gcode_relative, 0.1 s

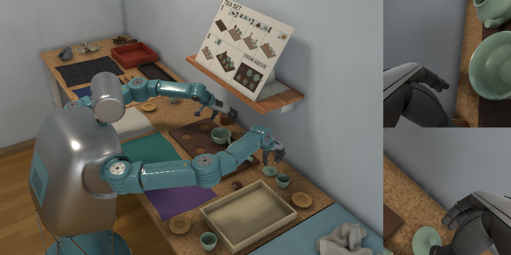R 788 -365 63, 0 0 -100, 100 -2 0, 41, tips 15 19 124, 21 75 125, 4 75 125. L 786 -22 86, 32 26 -91, -75 66 -8, 94, tips 15 9 124, 21 -97 127, 4 -103 125. Base. Camera -155 -1162 1098, 45 67 -59, 84 -55 1

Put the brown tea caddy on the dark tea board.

T1 G91 G1 X0.0 Y0.0 Z0.0 A0.0 B0.0 C0.0 S40.9
T2 G91 G1 X4.8 Y6.1 Z-0.5 A2.0 B-1.6 C-2.3 S88.8
T2 M100 (index) 0.0 -0.9 1.0
T2 M100 (middle) 0.0 -1.0 0.2
